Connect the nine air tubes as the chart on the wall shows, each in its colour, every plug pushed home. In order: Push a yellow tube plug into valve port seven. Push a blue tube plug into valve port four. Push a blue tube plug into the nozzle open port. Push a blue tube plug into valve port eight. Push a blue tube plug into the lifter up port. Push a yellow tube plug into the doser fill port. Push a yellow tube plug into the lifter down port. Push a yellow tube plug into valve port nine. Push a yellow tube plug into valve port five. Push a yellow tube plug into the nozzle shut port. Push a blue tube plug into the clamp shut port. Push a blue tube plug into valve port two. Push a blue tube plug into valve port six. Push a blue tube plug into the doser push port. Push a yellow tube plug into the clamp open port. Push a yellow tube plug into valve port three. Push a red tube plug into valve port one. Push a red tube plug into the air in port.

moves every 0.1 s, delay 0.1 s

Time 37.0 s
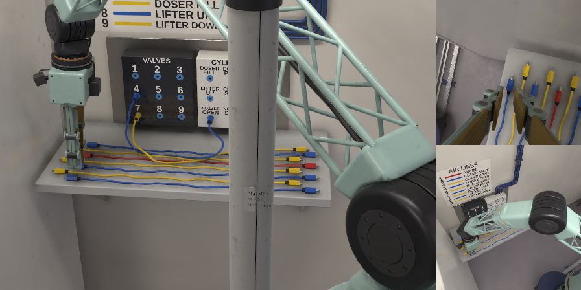C529 R410699601492600500502500600022e473538531

hold
R500500500
R500503500
R499510501500503500500
R498518502500506500500
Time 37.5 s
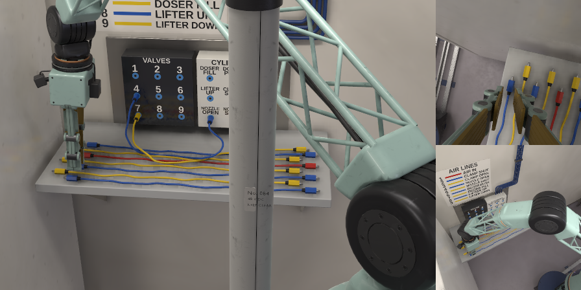C529 R409700601492600500503500600022e473538531

R498521502500505500500
R498518501501504500500
R499513500
R499509500
R500505501500500501500
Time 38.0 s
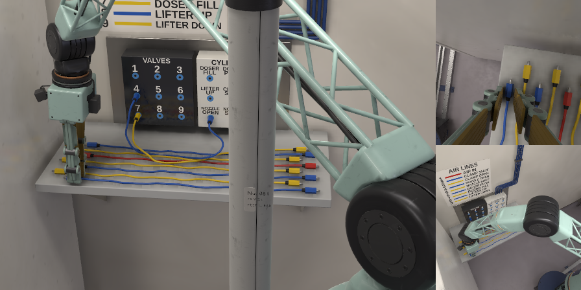C529 R409709602492600501511500599022e470545533

R500502500
R500502500
hold
R500502500500500500490
R500502500500500500490
R500502500500500500490
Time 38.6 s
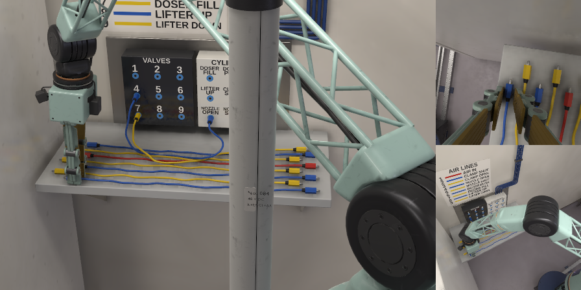C529 R409709602491600501511500599022e470545534

R500502500500500500490
R500502500500500500493
R500502500500500500493
R500502500500500500493
hold
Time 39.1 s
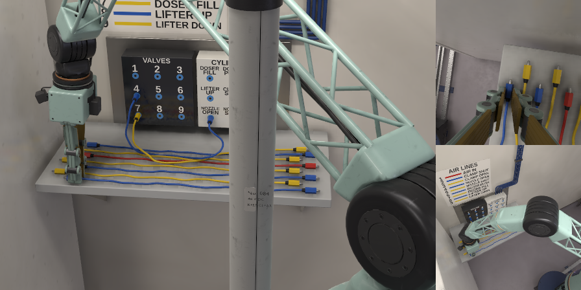C529 R409710602492600501511500599013e470545534

hold
R500491499
R501480499500502500500
R506470501500508500500
R510470504499513500500
R513474507499517500500
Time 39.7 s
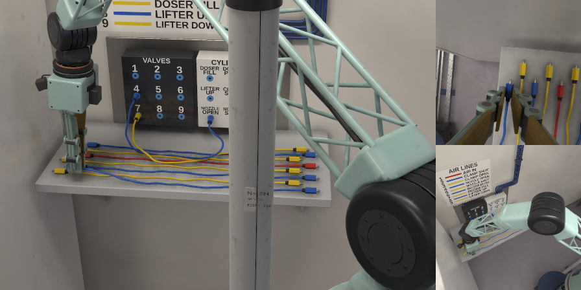C529 R410701602491600502519499598013e472539531

R514478509499519499500
R514481510499519499500
R514482510500518499500
R513482510500519499500
R513481509500519499500
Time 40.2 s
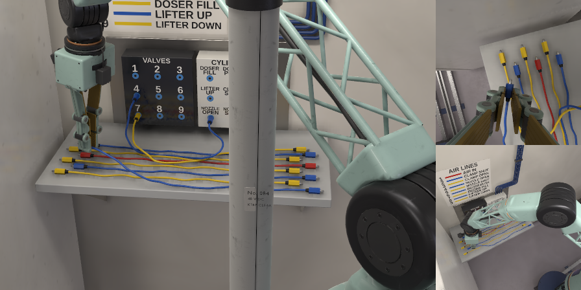C529 R418689607492600505552500585013e479531530

R514481510500519499500
R514481510500519499500
R513481510500519500500
R513482511500519499500
R516484515500518499500
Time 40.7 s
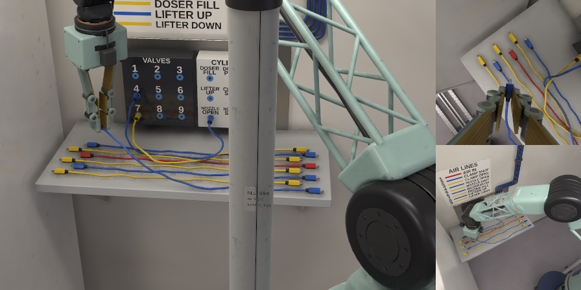C529 R426677613494600507582500558013e486524528

R518486519500518499500
R522489526500519500500
R526493532500519500500
R530497539500519500500
R533501543501519499500
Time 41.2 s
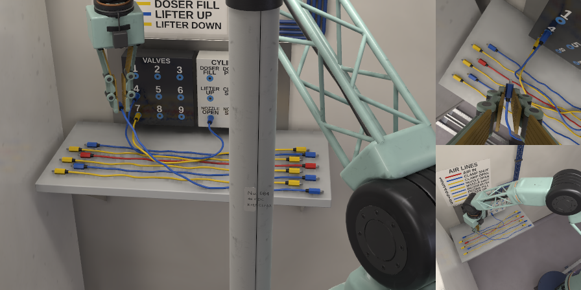C529 R440672628497600507597501525013e493526535

R533505544501518499500
R530511542501517500500
R522526535502515500500
R514540527502512499500
R506545517503508499500
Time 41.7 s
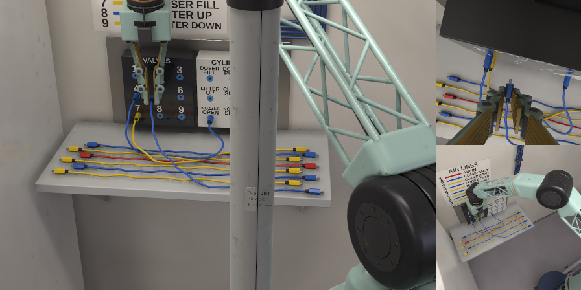C529 R454680647500600506600501497013e499537547

R501540509503505500500
R499529505503503500500
R499520504502502500500
R500510501
hold
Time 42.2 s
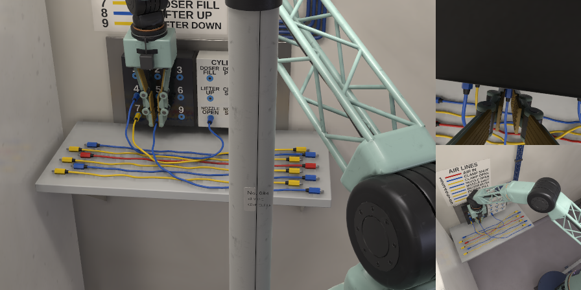C529 R455697651501600508599500488013e497550554

hold
hold
R499501503
R499501506
R500501507
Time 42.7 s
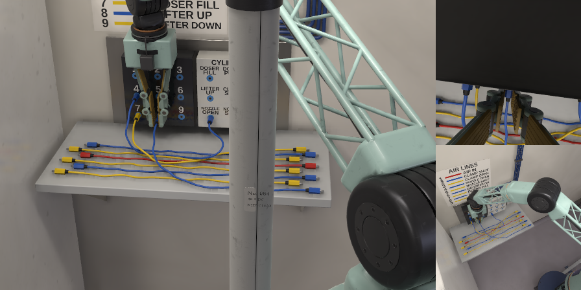C529 R455697652501600509599500488013e497550554

R501500507
R501500507
R501501508
R501501509
R501501510
